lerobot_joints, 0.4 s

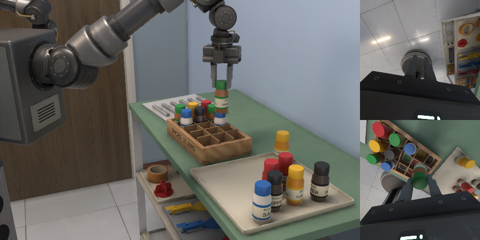R joints -19 131 4 101 -63 34 119, 421 -562 1008, -1 -1 -100, -2 -100 1, 36. L joints 116 21 -115 102 -70 21 0, 526 168 931, 0 0 -100, 19 -98 0, 16. Torso joints 641. Base. Camera -789 -868 1375, 87 32 -36, 34 -94 -2
{"right_j1.pos": -19.1, "right_j2.pos": 131.1, "right_j3.pos": 4.4, "right_j4.pos": 100.9, "right_j5.pos": -63.1, "right_j6.pos": 33.9, "right_j7.pos": 119.0, "right_grip.pos": 33, "left_j1.pos": 116.3, "left_j2.pos": 20.6, "left_j3.pos": -115.1, "left_j4.pos": 101.8, "left_j5.pos": -69.9, "left_j6.pos": 20.7, "left_j7.pos": 0.4, "left_grip.pos": 15, "t1.pos": 640.5, "forward.pos": 0.0, "left.pos": 0.0, "turn_left.pos": 0.0}

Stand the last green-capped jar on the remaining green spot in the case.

{"right_j1.pos": -25.5, "right_j2.pos": 134.2, "right_j3.pos": 12.5, "right_j4.pos": 103.5, "right_j5.pos": -60.2, "right_j6.pos": 33.5, "right_j7.pos": 128.8, "right_grip.pos": 28, "left_j1.pos": 116.3, "left_j2.pos": 20.6, "left_j3.pos": -115.1, "left_j4.pos": 101.9, "left_j5.pos": -69.9, "left_j6.pos": 20.7, "left_j7.pos": 0.5, "left_grip.pos": 15, "t1.pos": 640.5, "forward.pos": 0.0, "left.pos": 0.0, "turn_left.pos": 0.0}
